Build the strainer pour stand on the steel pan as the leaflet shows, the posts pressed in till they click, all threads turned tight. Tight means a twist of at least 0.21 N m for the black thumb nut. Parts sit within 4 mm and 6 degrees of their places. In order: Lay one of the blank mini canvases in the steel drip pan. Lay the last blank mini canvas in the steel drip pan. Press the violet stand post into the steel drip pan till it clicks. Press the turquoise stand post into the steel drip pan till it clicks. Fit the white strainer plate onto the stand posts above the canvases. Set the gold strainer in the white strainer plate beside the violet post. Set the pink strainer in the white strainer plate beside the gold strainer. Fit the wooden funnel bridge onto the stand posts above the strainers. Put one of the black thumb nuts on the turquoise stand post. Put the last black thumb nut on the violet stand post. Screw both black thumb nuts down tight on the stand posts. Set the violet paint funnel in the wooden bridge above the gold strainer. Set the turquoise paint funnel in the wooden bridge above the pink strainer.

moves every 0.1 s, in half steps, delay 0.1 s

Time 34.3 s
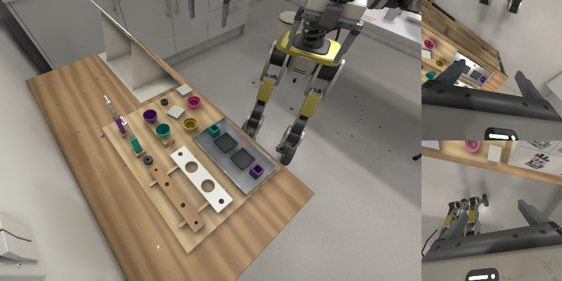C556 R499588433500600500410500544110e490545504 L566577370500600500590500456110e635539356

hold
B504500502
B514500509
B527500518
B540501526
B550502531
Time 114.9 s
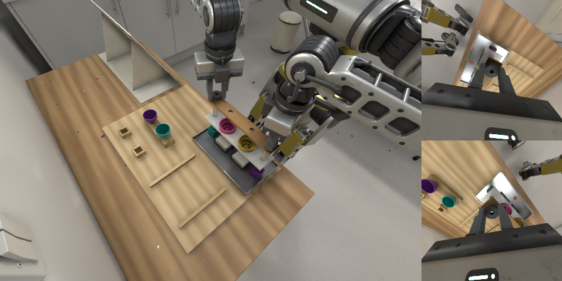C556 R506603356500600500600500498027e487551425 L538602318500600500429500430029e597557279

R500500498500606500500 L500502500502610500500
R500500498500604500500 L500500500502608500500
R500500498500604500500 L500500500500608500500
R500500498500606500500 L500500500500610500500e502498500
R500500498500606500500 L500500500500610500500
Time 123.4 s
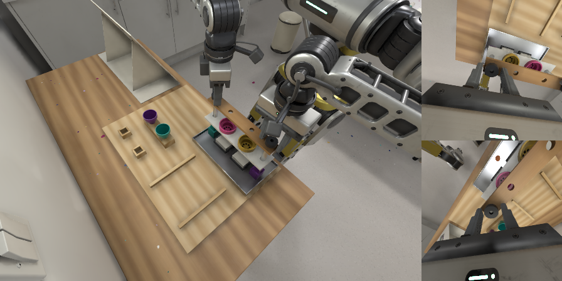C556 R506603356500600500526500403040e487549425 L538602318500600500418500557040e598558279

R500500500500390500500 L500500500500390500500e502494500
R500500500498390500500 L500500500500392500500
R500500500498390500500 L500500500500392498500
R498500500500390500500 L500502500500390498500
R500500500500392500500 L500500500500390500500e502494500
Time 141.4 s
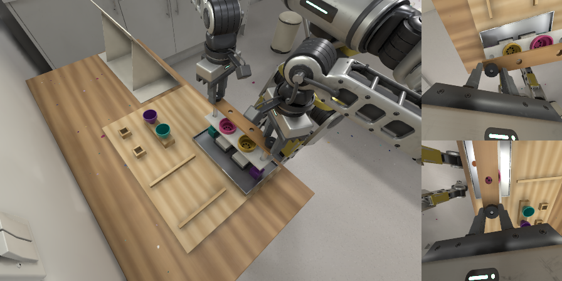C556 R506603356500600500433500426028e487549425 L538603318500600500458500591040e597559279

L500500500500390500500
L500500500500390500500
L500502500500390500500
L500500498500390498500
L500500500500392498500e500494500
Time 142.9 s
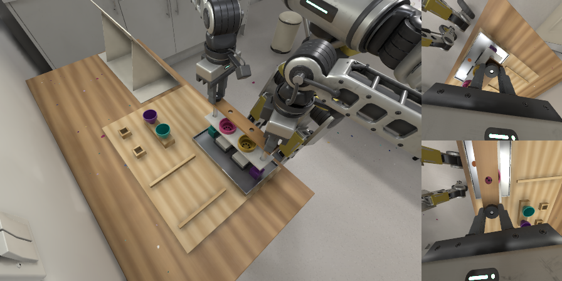C556 R506603356500600500433500426028e487548425 L538603318500600500441500419029e598557279

L500500500500596500500e502496500
L500500500500596500494
L500500500500596500500
L500500500500596500500
L500500500500596500500
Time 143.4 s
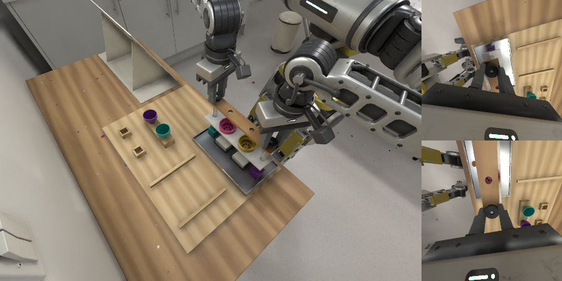C556 R506603356500600500433500426028e487549425 L538603318500600500400500497028e598557279

L500500500500598500500
L500500500500600500500e498498502
L500500500500600500500
L500500500500592500500
L500500500500556500493
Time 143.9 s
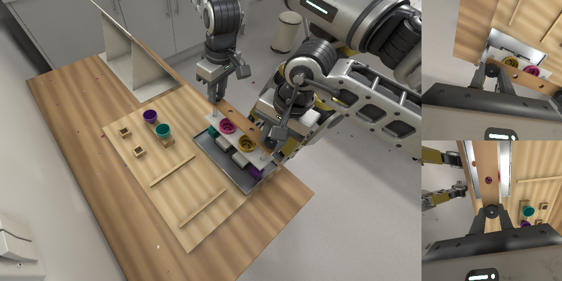C556 R506603356500600500433500426028e487549425 L538603318500600500435500576028e598558279

L500500500500520500500
hold
hold
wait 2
R498500500500532500500
R498500500500558500500
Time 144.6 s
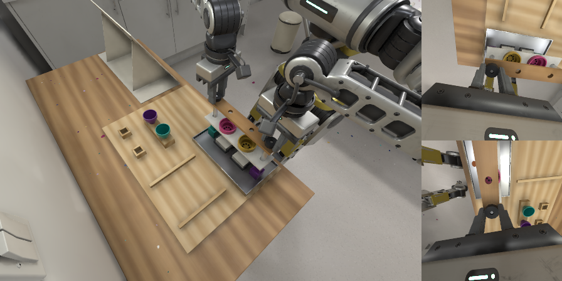C556 R506603356500600500426500432029e487548425 L538603318500600500442500581028e598558279

R500500500498544500500
hold
R500500500500504500500
hold
R500500500500494500511
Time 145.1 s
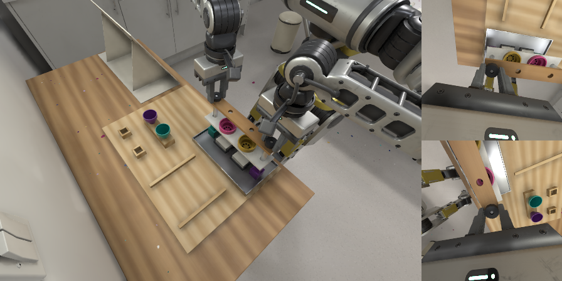C556 R506603356500600500415500447029e487548426 L538603318500600500442500581028e598558279

R500500500500454500500
R500500500500412500500
R500500500500394500500
R500500500500392500500
R500500500500392500500
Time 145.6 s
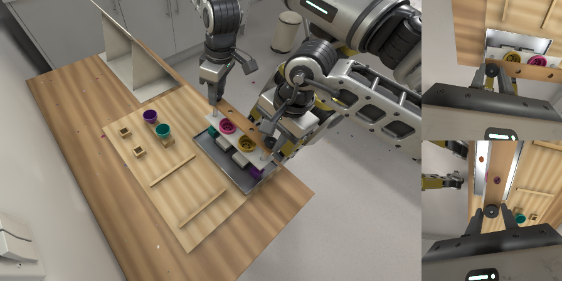C556 R506603356500600500474500403040e487550426 L538603318500600500442500581028e598558279

R500500500500398500500
R500500500500436500500
R500500500500482500484
R500502500500528500500
R500502498500554500500
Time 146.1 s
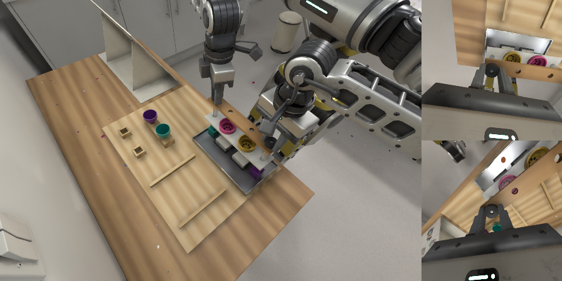C556 R506603356500600500514500401028e487551425 L538603318500600500442500581028e598558279

R500500498500542500500
R500500498500516500493
R502500498500504500504
hold
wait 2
R502500498500532500500 L498500500500532500500
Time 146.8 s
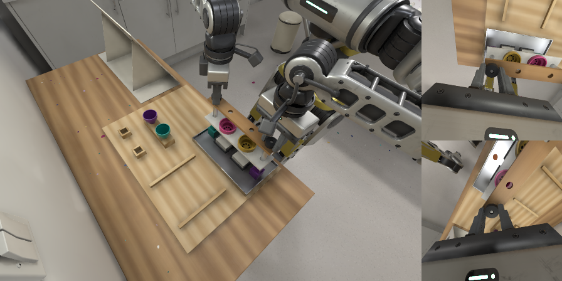C556 R506603356500600500496500400028e487550425 L538603318500600500442500581027e598558279

R502500498500558500500 L498500500500558500500
R500500498498544500500 L500500500500544500500
hold
hold
R500500498500502500500
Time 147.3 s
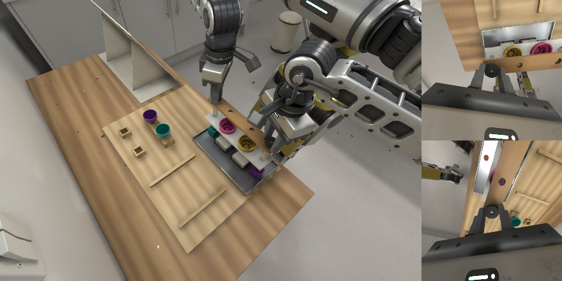C556 R506603356500600500469500405029e487550426 L538603318500600500466500594029e598559279

R500500498500502500511 L500500500500502500511
hold
R500500500
hold
R500498502 L500496500
R498484500 L500482500
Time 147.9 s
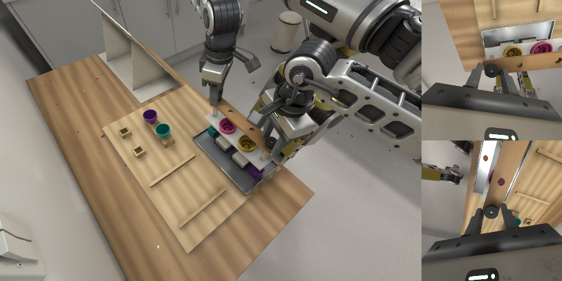C556 R506603356500600500468500405040e487550426 L538603318500600500467500594040e598559279

R494470500500502500500 L502466496
R478468504500510500500 L512456480
R456474508500520500500 L524456458e542478496
R430490512500528500500 L536466434496500502500
R414508514500534500500 L544474416492500506500
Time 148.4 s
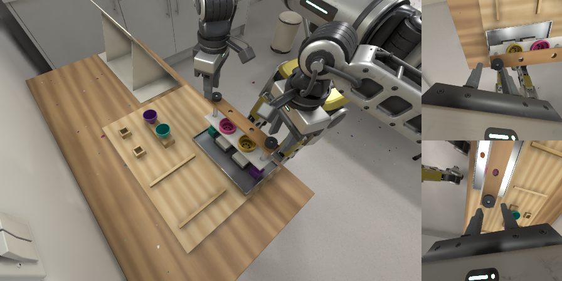C556 R499597357500600500458500409040e486547429 L542593311499600499467501594040e606554278

R408528516500536500500 L548484410488500508500
R410538514500536500524 L550492408484500508500
R416548514500538500500 L550500410484500508500
R420554514500538502500 L546506418486500508500
R422558512500536502500 L534512440490500508500
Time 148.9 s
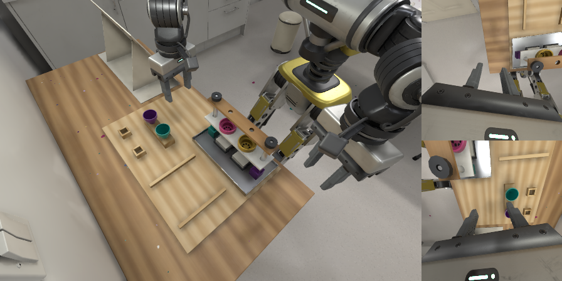C556 R474606361501600500429500430064e485553432 L555591286492599487466510594040e630556281

R424562512500536500500 L520514464494500504500
R428566512500536500500 L508510484496500502500
R432568512500534500500
R446560508500530502500 L500500500
R460550506500524502500
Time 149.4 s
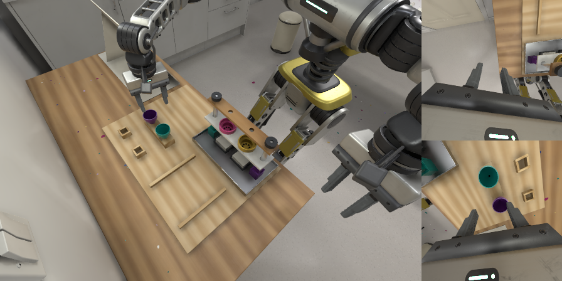C556 R454624364501600500410501457064e486562428 L559593279488598483466513593040e635557283

R480536502
R494524500500504500500
R500510500
hold
R500500500
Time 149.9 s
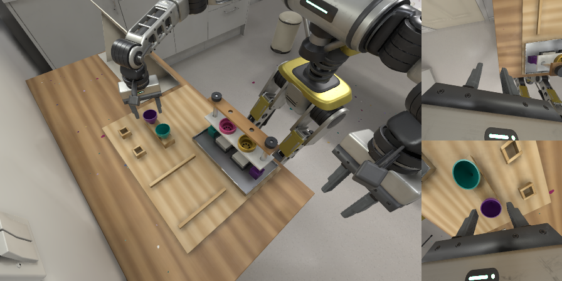C556 R450631365501600500406501465064e487566426 L559593279489598483466513593040e635557283

hold
R500502500
R502514500500500502500
R502524502
R500520504
R500510502
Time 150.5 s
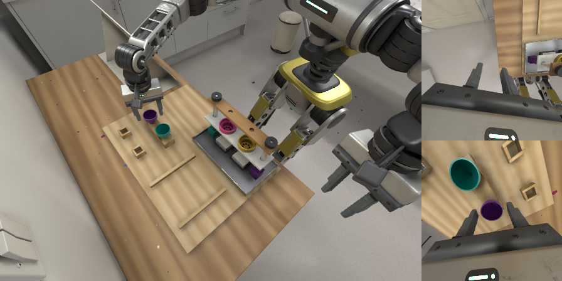C556 R451635365500600500406500465064e487567426 L559593279489598483466513593040e635557283

hold
hold
R500500500500498500481
hold
hold
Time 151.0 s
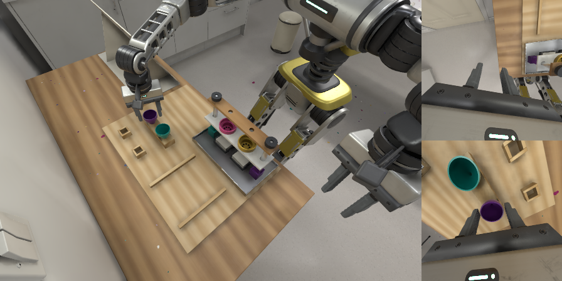C556 R451636365500600500407500464046e487568426 L559593279489598483466513593040e635557283

hold
R500496500
R500480500
R502462498
R508444496500494500500
R518434490500486500500
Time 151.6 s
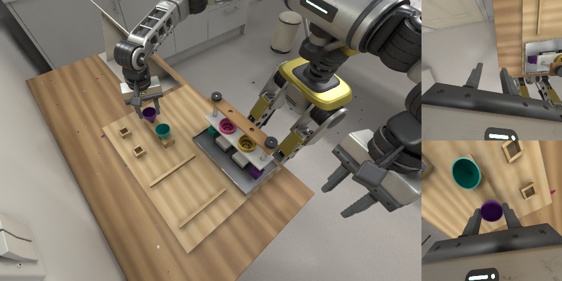C556 R451630365500600500407500464047e486564428 L559593279489598483466513593040e635557283

R536430480500480500500
R556432470500478500500
R568436464500476500500
R574442462502474500500
R578448462502474500500
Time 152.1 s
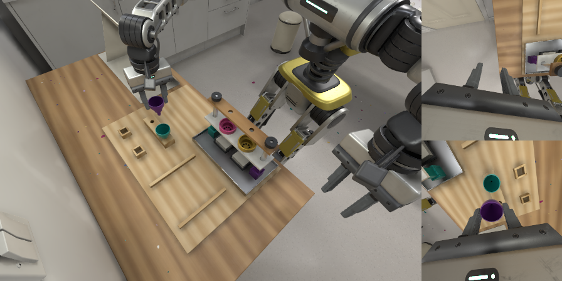C556 R465611358499600500416499446047e486554426 L559593279489598483466513593040e635557283

R580452460500474498500
R580456460500474498500
R582458460500476500500
R584462460500476500500
R586464460500474500500
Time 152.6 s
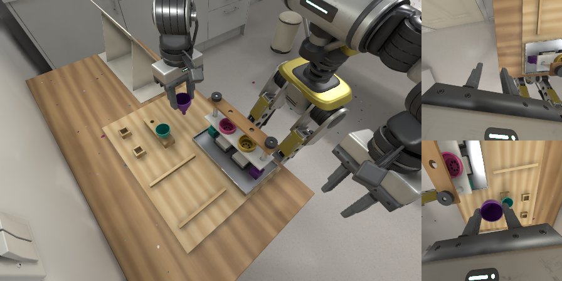C556 R487598347499600500432499427047e491548418 L559593279489598483466513593040e635557283

R586468460500474498500
R588470460500474498500
R588474460500476500500
R588476462500476500500
R588482464500476500500
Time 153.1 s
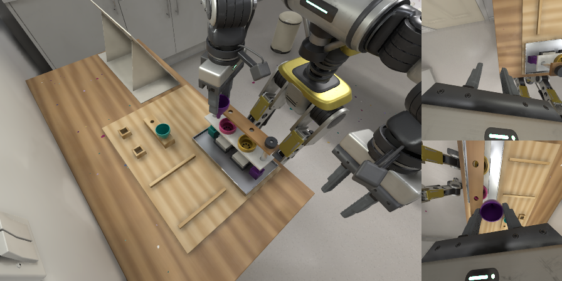C556 R512590336499600500451500413047e500543405 L559593279489598483466513593040e635557283

R582490468500476500500
R562500476500482500500
R538506486500490498500
R516506494
R504502498498498500500
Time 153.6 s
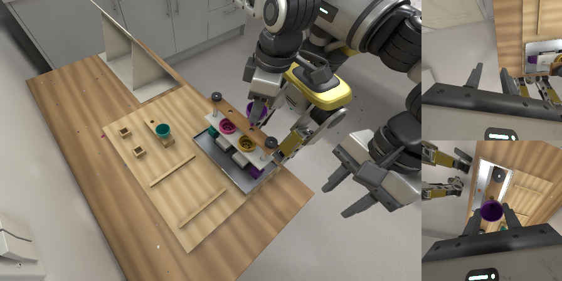C556 R529589329500600500466500406047e507542397 L559593279489598483466513593040e635557283

R500500500
R500500500500500500500
hold
hold
R496512500
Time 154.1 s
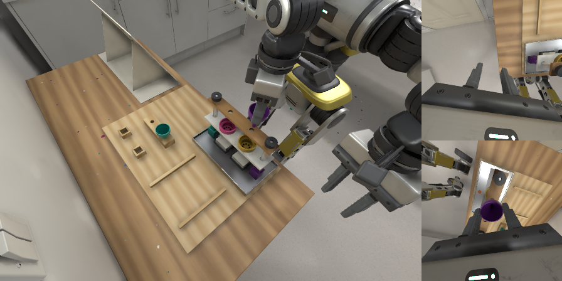C556 R529589329500600500467500406047e507542397 L559593279489598483466513593040e635557283

R494522500
R496528500
R498528500
R500528500
R500524500
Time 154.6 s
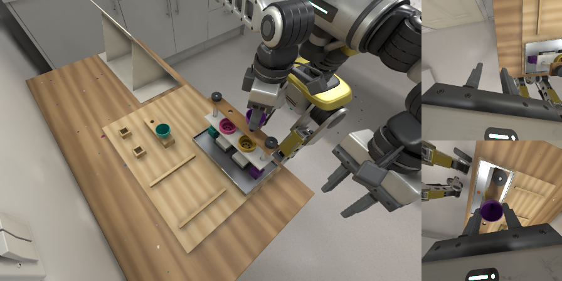C556 R528595329500600500467500406047e506546398 L559593279489598483466513593040e635557283

R500516500
hold
R500504498
hold
hold
R500504500500500500513
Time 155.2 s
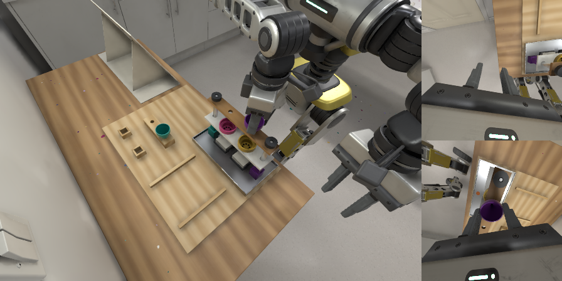C556 R528598329500600500467500406047e506547398 L559593280488598483466513593040e635557283

hold
hold
hold
R500496500
R500484500
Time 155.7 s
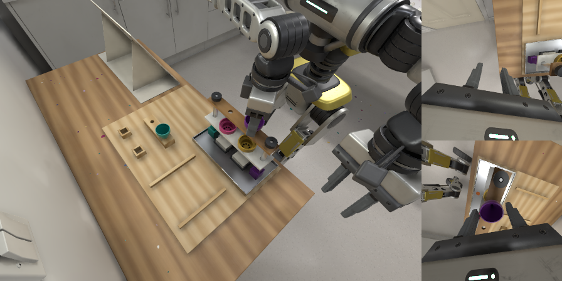C556 R528598329500600500467500406060e506547398 L559593279489598483466513593040e635557283

R498474500
R484476504
R464484508500502500500
R436500516500508500500
R418518524500516500500
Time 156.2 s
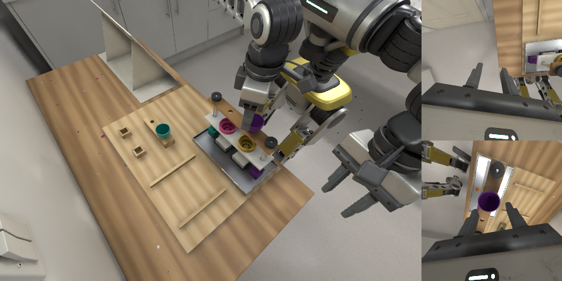C556 R520594331499600500464500407060e503545401 L559593279488598483466513593040e635557283

R412532528500526498500
R412538528500532500504
R412544528500534500500
R414548528500534500500
R416552528502534500500
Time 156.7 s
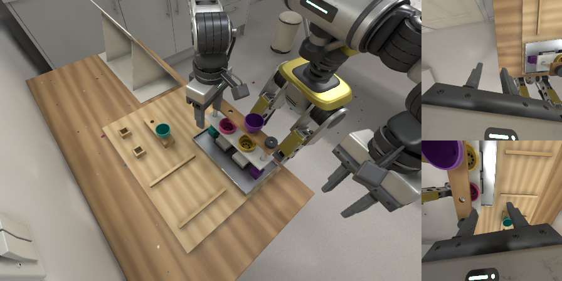C556 R495605339500600500439500421064e494551411 L559593279488598483466513593040e635557283

R418552528500534500500
R420554528500534502500
R420556528500534502500
R424556528500530500500
R428556526500526500500
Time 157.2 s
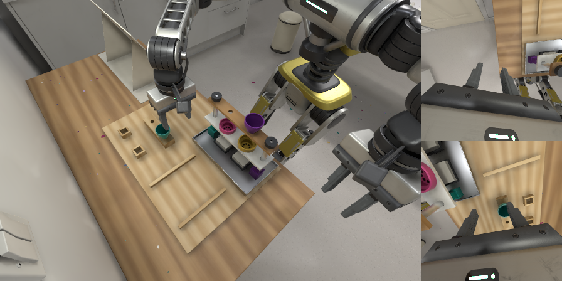C556 R473620346501600500417501444064e491559416 L559593279488598483466513593040e635557283

R442550520
R460542514500504502500
R480530506
R494522502
R500510500
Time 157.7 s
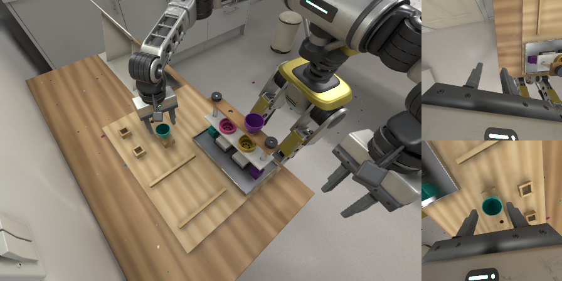C556 R464631350500600500414500450064e491565415 L559593279489598483466513593040e635557283

hold
R500500500
hold
R500502500
R500514500
R498524500500498498500
R498520500
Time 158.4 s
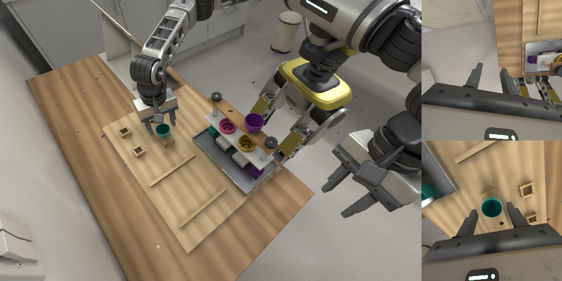C556 R464633350500600500414500449064e492567415 L559593279489598483466513593040e635557283

R500510498
hold
hold
R500500500500500500481
hold
